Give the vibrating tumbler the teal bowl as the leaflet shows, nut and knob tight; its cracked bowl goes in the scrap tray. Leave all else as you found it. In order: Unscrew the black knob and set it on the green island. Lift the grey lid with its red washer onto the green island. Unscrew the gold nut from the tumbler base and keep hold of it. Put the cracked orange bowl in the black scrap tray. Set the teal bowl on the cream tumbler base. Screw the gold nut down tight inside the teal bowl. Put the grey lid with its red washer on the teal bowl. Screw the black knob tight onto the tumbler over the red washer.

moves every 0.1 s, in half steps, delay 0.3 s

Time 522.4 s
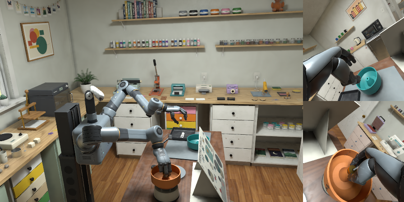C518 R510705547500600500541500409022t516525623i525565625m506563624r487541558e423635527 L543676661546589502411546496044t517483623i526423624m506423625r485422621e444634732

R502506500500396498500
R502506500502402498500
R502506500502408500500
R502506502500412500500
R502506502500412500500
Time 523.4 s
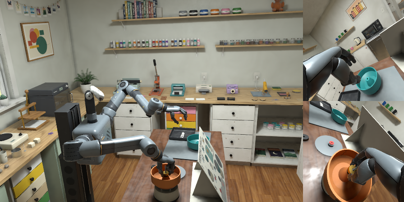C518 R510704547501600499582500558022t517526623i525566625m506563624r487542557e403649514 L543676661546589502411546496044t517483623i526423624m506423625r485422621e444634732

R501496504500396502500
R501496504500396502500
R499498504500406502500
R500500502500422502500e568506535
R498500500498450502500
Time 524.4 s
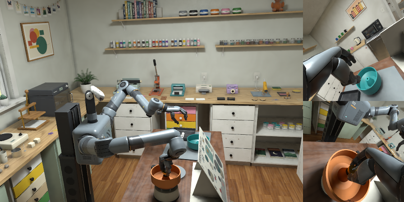C518 R510703548501600501455500589022t516526623i525566625m506563624r487542557e437652525 L544677661546589502411546496044t517483623i526423624m506423625r485422621e444634732

R500484502
R500474502
R500466500
R500462500t502513497
R500460502t502515497i499492498m500495498
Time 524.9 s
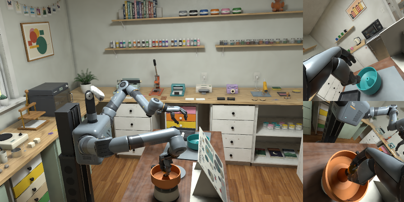C518 R510701548500600500456500590022t516525623i525566625m506563624r486543556e437651525 L544677661546589502411546496044t517483623i526423624m506423625r485422621e444634731

R498462502t502517496i499491497m500494498e499480510
R496462497500502500500
R487468488500512498500i499490497
R477476477500522498500
R468480465502530498500
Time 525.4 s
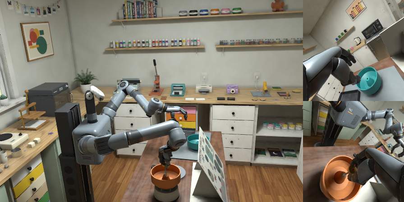C518 R510690548500600500456500590022t517526623i525566625m506563624r486543556e437648526 L544677661546589502411546496044t517483623i526423624m506423625r485422621e444634731

R465480461502536498500
R468482465502538498500t501513497i499492498m500495498
R473486472502536498500
R479490477502536498500
R481492479500536498500
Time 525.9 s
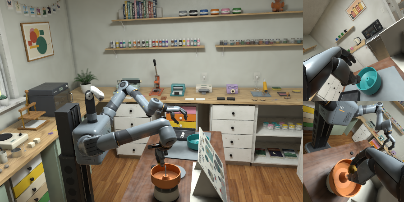C518 R503683540502600500480500598022t517526623i525566625m506563624r486543556e426647521 L544677661546589502411546496044t517483623i526423624m506423625r485422621e444634732

R481494479500536498500t501512498m500496499
R481496479501538496500t501512497m500496498
R481496479503538496500
R482494481502536498500t502514497m500495498
R482494481500536498500
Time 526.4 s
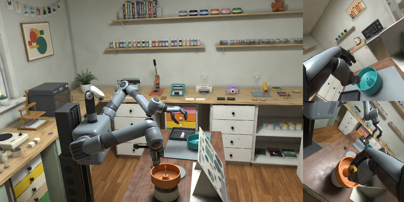C518 R498681533505600500514499599022t516525624i525566625m506564624r486543556e411648516 L544677661546589502411546496044t517483623i526423624m506423625r485422621e444634732

R482496481500536498500
R480496481501536496500t502515496i499490497m500494498
R481496479501538496500t502516496
R481494479502536498500
R482494481502536498500
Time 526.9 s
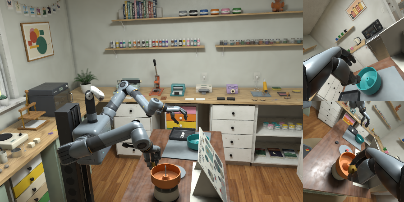C518 R493679528507600499546497589022t516526624i525566625m506564624r486543556e397651513 L544677661546589502411546496044t517483623i526423624m506423625r485422621e444634732

R482496481500536498500
R482496481500538498500
R482496481500538498500e463522503
R482496481500536498500
R482494481501536496500
